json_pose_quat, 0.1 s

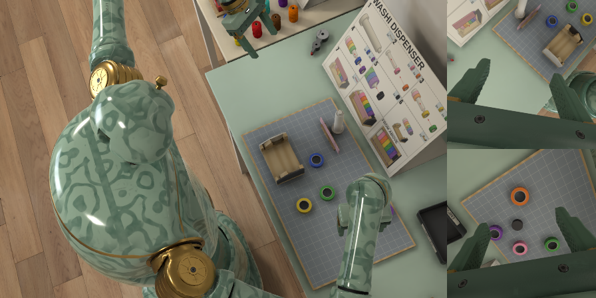R 460 -234 181, -2 -8 -100, -96 29 0, 83. L 436 290 290, 29 -49 -83, -85 -53 2, 77. Base. Camera 189 -494 1469, 3 42 -91, 92 -36 -13
{"right": {"position": [0.460, -0.234, 0.181], "rotation": [0.032, 0.594, -0.803, 0.025], "gripper": 0.083}, "left": {"position": [0.436, 0.290, 0.290], "rotation": [0.152, 0.838, -0.459, 0.253], "gripper": 0.077}, "base": [0.000, 0.000, 0.000]}

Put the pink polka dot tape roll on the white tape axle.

{"right": {"position": [0.479, -0.207, 0.172], "rotation": [0.057, 0.726, -0.683, 0.064], "gripper": 0.078}, "left": {"position": [0.472, 0.275, 0.281], "rotation": [0.240, 0.734, -0.557, 0.307], "gripper": 0.070}}
